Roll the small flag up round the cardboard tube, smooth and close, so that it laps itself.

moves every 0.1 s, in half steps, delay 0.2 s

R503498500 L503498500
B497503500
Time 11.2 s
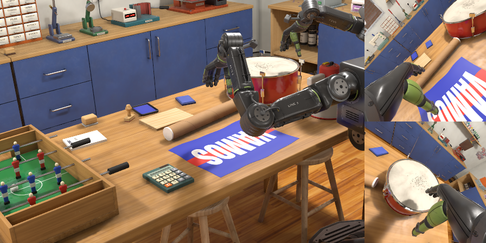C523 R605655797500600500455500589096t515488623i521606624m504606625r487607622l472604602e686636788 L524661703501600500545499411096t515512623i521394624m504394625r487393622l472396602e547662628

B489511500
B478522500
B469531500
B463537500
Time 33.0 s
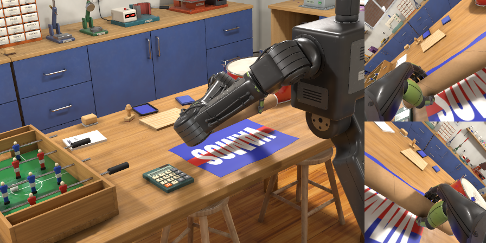C523 R556689715497600503435495576049t515513625i521576625m504577625r488577621l473576609e649649705 L509688674498600503565504424050t516488624i521423625m504422625r487423621l473426609e496647584

R522548462 L517548462
R513548480498502499500 L509548479
R509542492 L505542491
R505530496 L502530497
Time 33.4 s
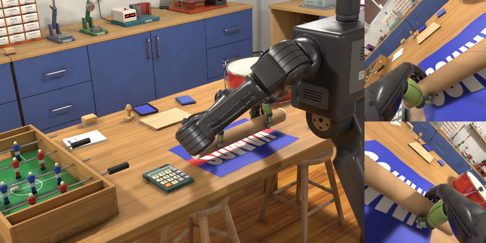C523 R561700704499600502436498577049t515513625i521577625m504577625r488577621l473576609e653655699 L513699664499600502564502423050t516488624i521423625m504422625r487423621l473426609e497649574

R503516500 L501514498
hold
L498498499
hold
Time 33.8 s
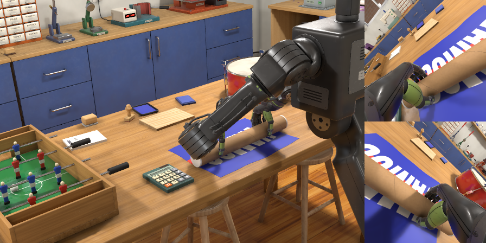C523 R562706703499600501436498577049t515513625i521577625m504577625r488577621l473576609e654658696 L514705663499600502564502423050t515488624i521423625m504422625r487422621l473426609e499652572

R502498501t500513499i499492499m500495499r500499500e498494506 Lt501486499i499507499m500504499r500501500
R502502501t500505500i500497500m500498500 L498502499t500495500i500503500m500501500
R500504503t500499500i500501500m500501500r500501500l500501500 L500506500t500501500i500499500m500499500r500499500l500499500
R502510501t500497500i500503500m500503500r500503500l500504500 L500512500t500503500i500497500m500497500r500497500l500496500
R502514501t500496500i500505500m500505500r500506500l500506500 L500520497t500504500i500495500m500495500r500494500l500494500
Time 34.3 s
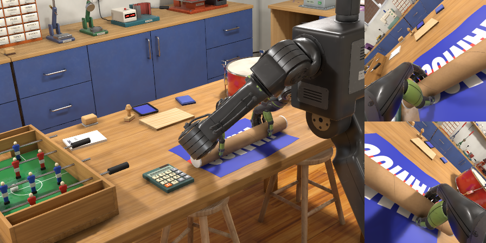C523 R562707703499600501436498577051t516511625i521577626m504577626r488577621l473576609e654657697 L514706663499600502564502423052t515489624i521423625m504422626r488422621l473426609e499652572

R501516498t500493500i500510500m500511500r500509500l500512500 L501524498t500506500i500490500m500491500r500491500l500488500
R500514497t500496500i500508500m500508500 L503520500t500504500i500492500m500493500l501490500
R501512498t500499500i500504500 L503514500t500501500i500496500
R501508498l500501500 L503508500t500498500l500498500
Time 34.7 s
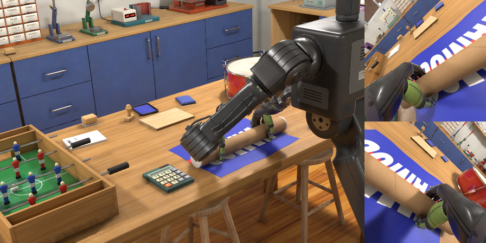C523 R562710703499600502436498577065t516506625i521586626m504586626r487585621l472587610e654658696 L514710663499600501564502424066t515495624i521415626m504414626r487414621l472415610e501653572

R506504492 L506504495500502500500l499498500
R514504485t500502500 L510502487
R521504476 L517502478
R526504470500502500500l500501500 L525504471
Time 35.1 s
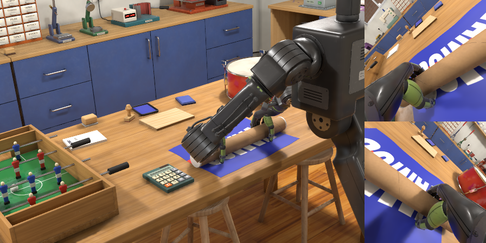C523 R562711703499600501436498577066t515507625i521587626m504588626r487587621l473589609e654658695 L514711663499600502564502423066t515493624i521413625m504412626r487412621l473411609e501654572

R533504465t500497500 L530504468499502502500
R535504461500502500500 L531504463499504502500e500498480
R536504460500504500500t500496500 L531504463t501503500
R534504460t500495500e523504490 L531504463500502500500t501504500
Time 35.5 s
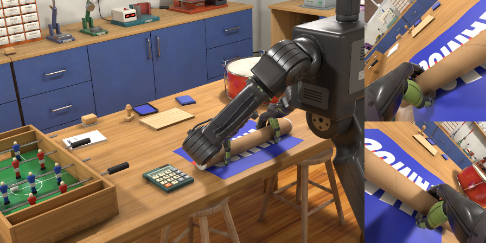C523 R568711696499600501437498578063t515509625i521587626m504588626r487587621l473590609e659660694 L519711657499600501563502422064t515491624i521413625m504412626r487412621l473412610e502654568

R531504463 L530504465
R529504467500502500500t500494499 L525504468500502500500t501505500
R525504474 L521504476t501505500
R519504479 L516504482500502500500t501505500
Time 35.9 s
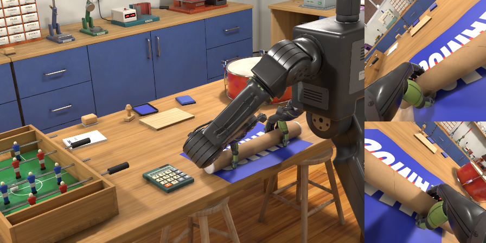C523 R574711689499600501439498579065t515508625i521587626m504588626r487587621l473590609e663660691 L525711650499600501562502422064t515492624i521413625m504412626r487412621l473412610e502654564

R511502489 L510504487t501505500
Rm500499500 L505504494
hold
hold
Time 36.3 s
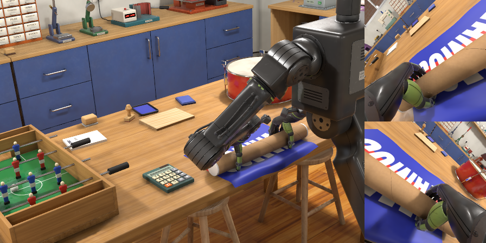C523 R577711686498600501439498579068t515505624i521587626m504588625r487587621l473590609e666661689 L527711648499600501561501421066t515494624i521413625m504412626r487412621l473412610e503654561

Rt499498501
Lt501503500
hold
Rt500499500 Lt501502500
Rt500497500i500502500m500502500r500502500l500502499 Lt501504500i500498500m500498500r500498500l500497499
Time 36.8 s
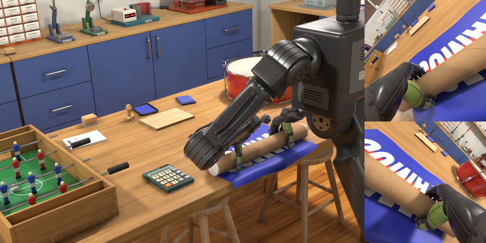C523 R577711686499600501439499579067t515505625i521587626m504587625r487587621l473590609e666661690 L527711648500600501561501421067t515495624i521413625m504412626r487412621l473412610e503654561

R502490497503500500500 L502490497503500502500
R504472498506500502500t500496500 L504474495504500505500t501505500m500499500
R506452499508500506500t500499500r500501500l500499500 L504452495507500508500t500501500
R512442501511500509500t500501500l500500501 L504440495513500510500t499498500
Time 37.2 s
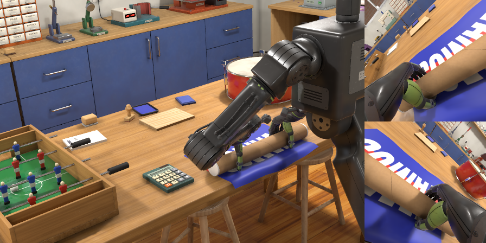C523 R577710685499600502439498579071t515503625i521589626m504589625r487589621l473592608e666661690 L528710647499600502561502421072t516498624i521411626m504411626r487411621l473409609e503654561

R520442503519500512500t500502500e524484508 L506440492519500515500e495490486
R531448506525500517500 L511446486524500518500
R537462498527500521500 L514462478527500521500t500499500
R539480485528500522500 L521480470528500522500
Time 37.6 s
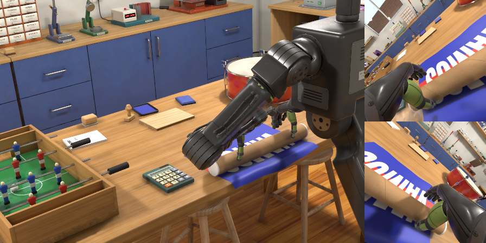C523 R580698687491599513440484578071t515503625i521589626m504589625r487590621l473591608e669659691 L528698646490599513560517422071t515497624i521411625m504411625r487410621l473409609e502653559

R539496472528500522500 L528498464527500524500
R537508463528500522500 L533512457527500524500
R536518457528502522500e532512459 L536520454528502522500
R534522453528502522500e524514460 L537522455528502522500
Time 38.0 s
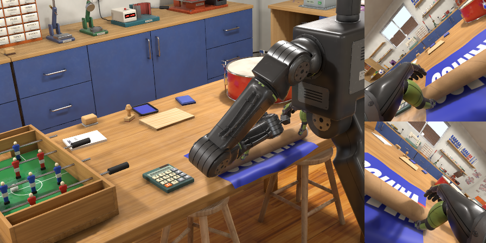C523 R588694684475591533444458572070t515504625i521589626m504589625r487590621l473591608e681657686 L532694640473591533556542429070t515496624i521411625m504411626r487410621l473409609e506654550

R533528455527500521500 L536528457527500521500
R533538455525500520500 L536538457525500520500e534520486
R529556459522500517500 L532556462522502517500
R523572467519500515500 L525572468519502515500
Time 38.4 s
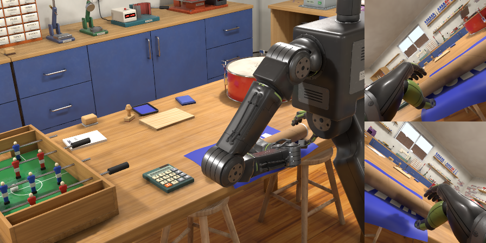C523 R595699674461577551453436561070t515504625i521589626m504589625r487590621l473591608e686660677 L539699631460576551547565440070t515496624i521411625m504411626r487410621l473409609e514657542

R515568481513500510500 L515568481513500510500
R506554492508500506500 L505552494508500506500
R500532500 L500530500503500502500
R499512502 L499512502
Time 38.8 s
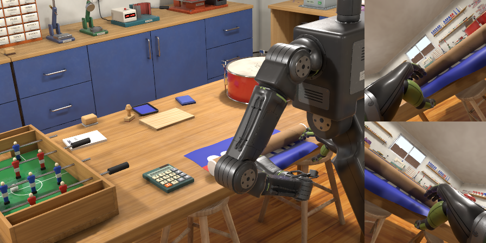C523 R599713669454565561461424552070t515504625i521589626m504589625r487590621l473591608e685665669 L544713626453565560540576449070t515496624i521411625m504411626r487410621l473409609e522663543

hold
hold
hold
hold
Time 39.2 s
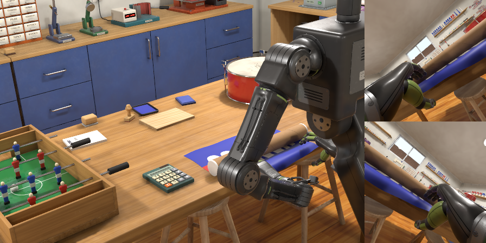C523 R599715669454564561461423551070t515504625i521589626m504589625r487590621l473591608e684667667 L544715626453564561539577450070t515496624i521411625m504411626r487410621l473409609e524665544

R499500502
R498502503 L499500504
R498502503
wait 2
R491504511500498500500t500503500i500496500m500495500r500494500l500492501 L491504511t500495500i500505500m500505500r500505500l500505501
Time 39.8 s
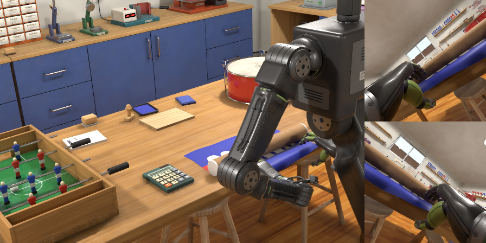C523 R599716669454564561461423551070t515504625i521589626m504589625r487590621l473591608e683667667 L544716626453564561539577449070t515496624i521411625m504411626r487410621l473409609e524665544

R483508522e486500517 L483510522l500505501
R479508530500498500500t500503500i500496500m500495500r500495500l500493500 L478508528t500495500i500505500m500505500r500505500l500503500
R479504527t500503500i500496500m500495500r500495500l500495500 L479504527t500495500i500505500m500505500r500505500l499499499
R486498517t500503500i500496500m500495500r500495500l500495500 L486498517i500505500m500505500r500505500l499497498
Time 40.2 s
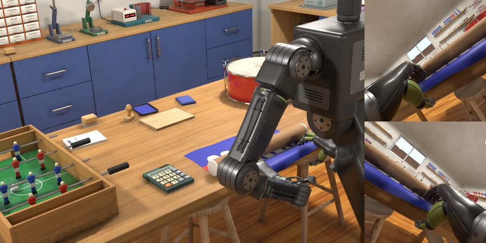C523 R597717671453564561461423551065t515506625i521586626m504585625r487585621l473585609e682667669 L542717628453564561539577449063t515493624i521415625m504414626r487414621l473415610e524665545

R495492506t500504500i500496500m500495500r500495500l500494500 L495494506t500496500i500505500m500505500r500505500l499494498
R502488501t500504500i500495500m500495500r500495500l500495500 L500488500t500496500i500505500m500505500r500505500l499492498
R504486498t500504500i500495500m500495500r500495500l500495500 L502484497t500496500i500505500m500505500r500505500
R504484495t500504500i500495500m500495500r500495500l500495500 L504484495t500501500i500505500m500505500r500505500
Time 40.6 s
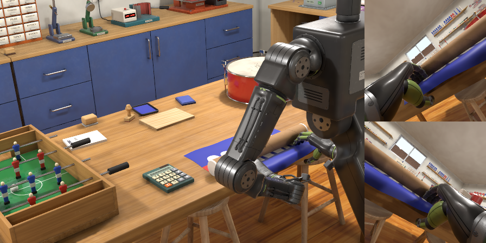C523 R594717675453564560460423551056t515509625i521581626m504579626r487579621l473578609e681667671 L539717632453564561539577449052t515488624i521421625m504420626r487420621l474417611e522665547

R502484497t500505500i500494500m500495500r500495500l500495500 L502484497t500501500i500505500m500505500r500505500e492496501
R502484497t500505500i500494500m500494500r500495500l500495500 L502486497i500505500m500506500r500505500
R502484497t500505500i500494500m500494500r500495500l500495500 L502484497i500505500m500506500r500505500
R502484497t500505500i500494500m500494500r500495500l500495500 L502484497i500506500m500506500r500505500
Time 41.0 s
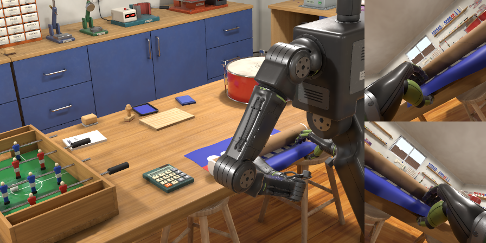C523 R595714674453564560460423551044t515515625i521575626m504573626r487573621l473571609e682666671 L540714631453564561539577449045t515487624i521427626m504427626r488426621l473410609e521664546

R502486497t500506500i500494500m500494500r500495500l500495500 L502486497i500506500m500506500r500505500
R503490500498500499500t500506500i500494500m500494500r500495500l500495500 L501490498498500499500i500506500m500506500r500505500
R502496501495500496500t500506500i500494500m500494500r500495500l499496500 L502496501495500496500i500506500m500506500r500505500
R499498502495500496500t500506500i500494500m500494500r500495500l499496500 L500498503495500496500i500506500m500506500r500505500
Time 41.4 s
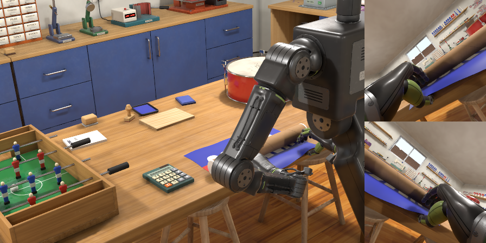C523 R595710673453564560460423551030t515521625i521567626m504565626r488566621l473565609e683665671 L540710630453564561539577449038t515487624i521434626m504435626r488433621l472410609e520663545

R499498502495500496500t500506500i500494500m500494500r500495500l500495500 L499498502495500496500i500506500m500506500r500505500
R499498502495500496500t500506500i500493500m500494500r500495500l500495500 L499498502495500496500i500506500m500506500r500505500
R499498502495500496500t500506500i500493500m500494500r500495500l500495500 L499498502495500496500i500506500m500506500r500505500
R499498502495500496500t500506499i500493499m500494499r500495500l500495500 L499498502495500496500i500506500m500506500r500505500
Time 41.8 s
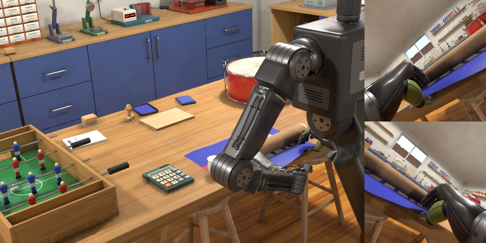C523 R596710673455568558458426553015t515528625i521559626m504557626r487560621l472559609e684664672 L540710630455567558541574447030t515487624i521442626m504442626r488439622l472410609e520662544

R499498502495500496500t500507500i500493499m500494500r500495500l500495500 L499498502495500496500i500507499m500506499r500505500
R499500502495500496500i500494499m500495500r500495500l500495500 L499498502495500496500t500495500i500504499m500501499r500507500
R499500502495500496500t500506500r500495500 L499500502495500496500t500489499i499504498m500501499r500508500
R499498502495500496500t499508499r500495500 L499500502495500496500t500492500i500502499m500503500r500504500l500503500
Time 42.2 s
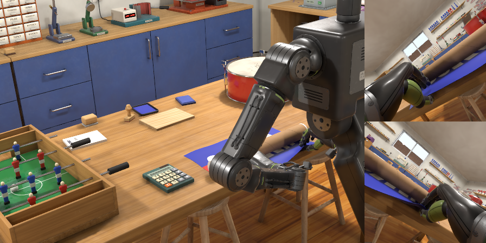C523 R596710673457571556456429556000t515535625i521551626m504550626r487554622l472553609e685663673 L540710630457571556543571444023t515487624i521449626m504450626r488445622l472410609e519662544

R500498500495500496500t500508498m500497499 L499498502495500496500t500492500r500503500l500504500
Rt500513496i499493498m500496498 Lt500494500l500504500
Rt500514495i499492497m501495497 Lt500493500l500505500
Rt500515495i499492497 Lt500494500l500505500
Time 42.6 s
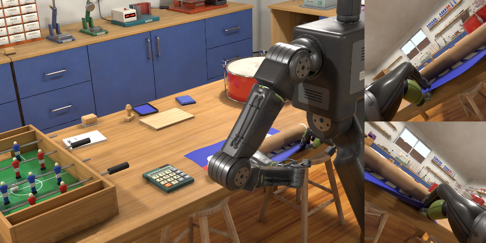C523 R596710673459574553454433558000t516536626i521551626m504549627r487548622l472549609e685663673 L540710630459574553545567441007t515477624i520457623m504453625r488452622l472413609e518661544

Rt501517494i499492497 Lt500494500l500505500
Rt501518494m500494497 Lt500493500l500505500
Rt501519494i499492497 Lt500493500l500505500
Rt501520493i499491497 Lt500492499l500505500
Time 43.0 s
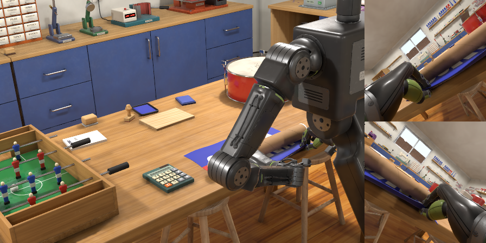C523 R596710673459574553454433558000t516536626i521549625m504549626r487547622l472549609e685663673 L540710630459574553545567441001t515471625i521456623m504454625r488453622l472420609e518661544

Rt501521492i499490496 Lt500491499l500505500
Rt501522492 Lt500493499i500499501l500508500
Lt501487497i499503499m500502499l500519500
Lt501481494i499507497m500504498l500523500
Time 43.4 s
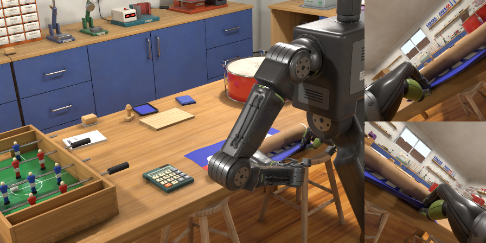C523 R596710673459574553454433558000t516537625i522549625m503548626r487547622l472549609e685663673 L541710630459574553545567441000t515469625i521455624m504453625r488453622l472426609e518661544

Rm501493496 Lt502478492i499510496m500505497
Lt501485495i499507497m500504498
Rt501523492 Lt500489497i499504498m500502499
Ll501500500
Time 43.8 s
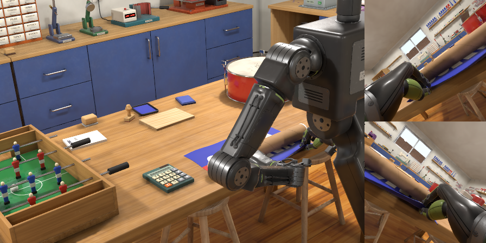C523 R596710673459574553454433558000t516537625i522549625m503548626r487547622l472549609e685663673 L541710630459574553545567441000t516466625i521453625m504453625r488453622l471449610e518661544

hold
Ri498489495
hold
hold
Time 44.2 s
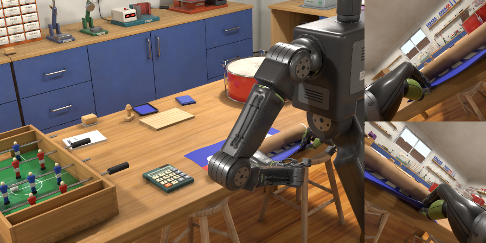C523 R596710673459574553454433558000t516537626i522549625m503549626r487547622l472549609e685663673 L541710630459574553545567441000t515466625i521452625m504453626r488453622l472451609e518661544

hold
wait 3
R495492506494500495500 L492492507494500495500
R490484513487500490500 L487484513487500490500
R491482515484500488500 L485480516486498489500
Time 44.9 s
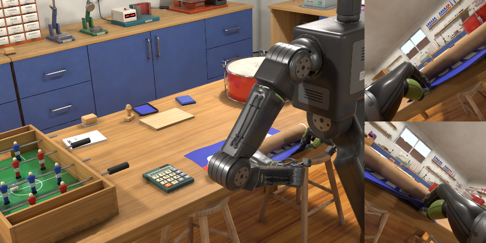C523 R596710673459575552454434559000t516538625i523550625m503549626r487547622l472549609e685663673 L541710630459575552546566441000t515466625i521452625m504453626r488453622l473451609e518661544

R489484514486500489500 L489484514486500489500m501503499
R494488508492500494500 L494488508492500494500t501488496i499506498
Lt501486496i499507498m501504498
R500498500 Lt501485495i499507497
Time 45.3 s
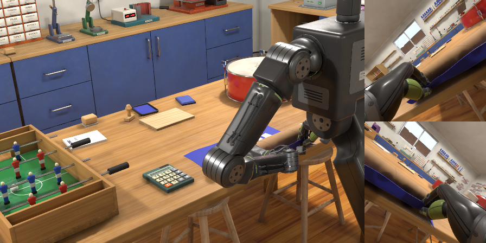C523 R594707676466583544449444565000t516538625i523550626m503549626r487547622l472549609e686661676 L538707633466583545551556435000t515466625i521452625m504453626r488453622l473451609e515658544

Lt501484495i499508497
Lt501483494
Lt501482494i499509496m500505497
R500500500 Lt501481493i499509496
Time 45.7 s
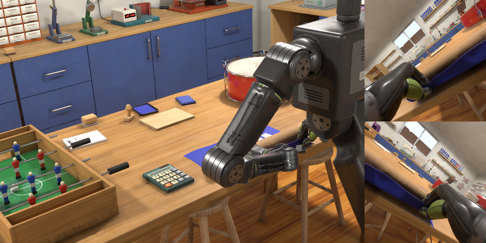C523 R594706676466583544449444565000t516538625i523550626m503549626r487547622l472549609e686660677 L538706633465583544551556435000t515466625i521452625m505453626r488453622l473451609e514658544

Lt502480493i499510496
hold
hold
hold
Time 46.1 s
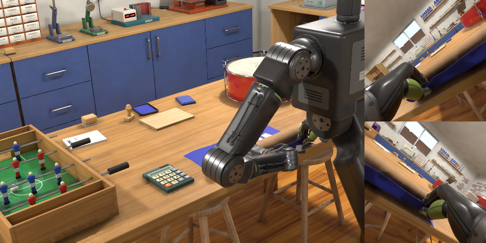C523 R594706676466583544449444565000t516538625i523550626m503549626r487547622l472549609e686660677 L538706633465583544551556435000t515465625i519452625m504453625r488453622l473451609e514658544

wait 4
R495492506495502496500 L495492506495500496500
R490482513491502493500e492494519 L490484513489500491500
R485476519486500489500 L485478519486500489500
R483474522481500485500i497488495 L483474522483500486500
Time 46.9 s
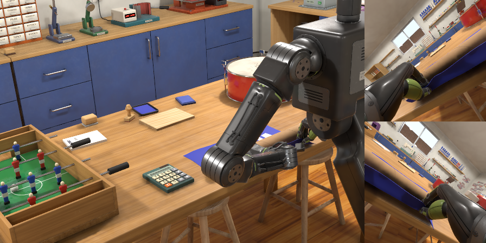C523 R593705676468585542449447567000t516538625i523550626m503549626r487547622l472549609e686660677 L538705633467584542552554433000t515466625i519452625m504453625r488453622l473451609e514658544

R481470528478500483500 L479472527478500483500e469486527
R478470531475500480500 L478470528475500480500e467484535
R477474530476500482500 L477472530475500480500
R475478529478498486500 L477476533478500483500
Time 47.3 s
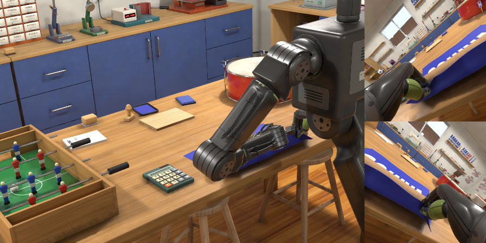C523 R590700681478593529443464574000t516539625i523550626m503549627r487547622l472549609e683658683 L534700638478593529557537427000t515465625i519452625m504453625r488453622l473451609e509655548

R477484530481498485500 L478482531481500485500
R477486530484500488500 L478488528484500488500
R477490530487500490500 L477490530486500489500
R477494530489500491500 L477492530487500490500
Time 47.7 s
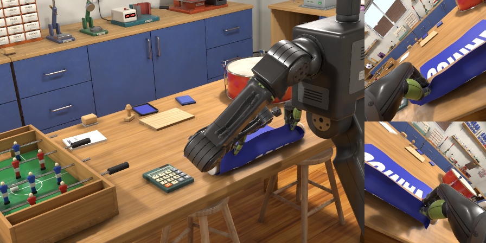C523 R584696687489598514440483578000t516539625i523551626m503549627r487547622l472549609e676656690 L529696645489598514560518422000t515465625i519452625m504453625r488453622l473451609e503653556

R477496530489500491500 L477494530489500491500
R477496530489500491500e470488525 L477494530491500493500e484490533
R477496530491500493500 L478496531492500494500
R477496530494500495500 L477498530492500494500
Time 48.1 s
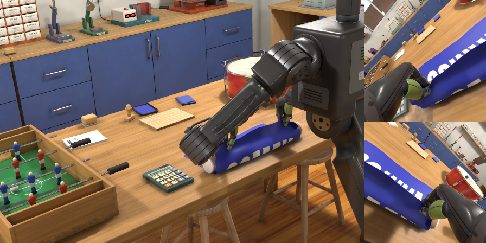C523 R579695694496600505439494579000t516539625i523551626m503549627r487547622l472549609e670655695 L524695651497600505561506421000t515465625i519452625m504453625r488453622l473451609e500651563

R478498528495500496500 L477498530495498494500
R478498528494500495500 L478496528496500495500
R478498528494500495500 L478498528495500496500
R479498530495500496500 L477498530494500495500
